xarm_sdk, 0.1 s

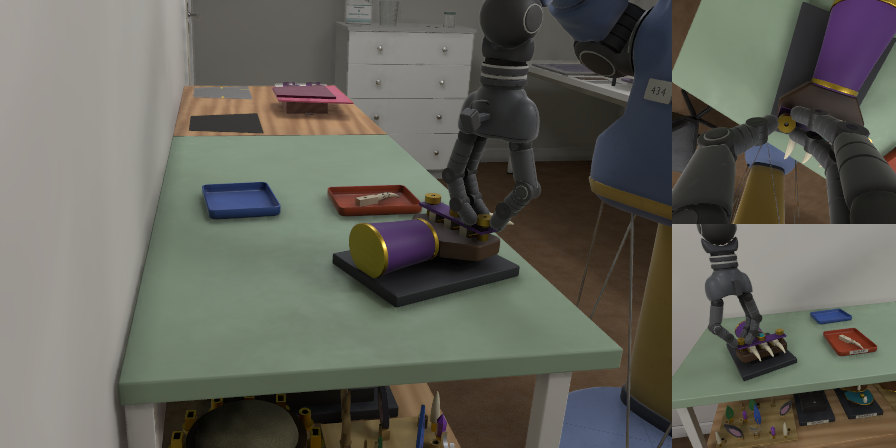R 718 96 921, 0 0 -100, 23 -97 0, 14, tips 0 -19 176, 15 18 177, -15 18 178. Camera 1366 749 1225, -49 -80 -34, -86 51 3
arm.set_servo_cartesian([717.8, 96.3, 921.0, 179.7, 0.1, 13.3])
arm.set_gripper_position(78)
arm.move_thumb(0.0, -18.6, 176.0)
arm.move_index(15.2, 18.0, 177.5)
arm.move_middle(-15.2, 17.9, 177.9)

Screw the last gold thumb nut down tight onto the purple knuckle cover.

arm.set_servo_cartesian([719.8, 95.8, 921.4, 179.7, 0.1, -12.8])
arm.set_gripper_position(0)
arm.move_thumb(0.0, -10.4, 172.8)
arm.move_index(15.2, 12.7, 175.4)
arm.move_middle(-15.2, 11.3, 175.6)
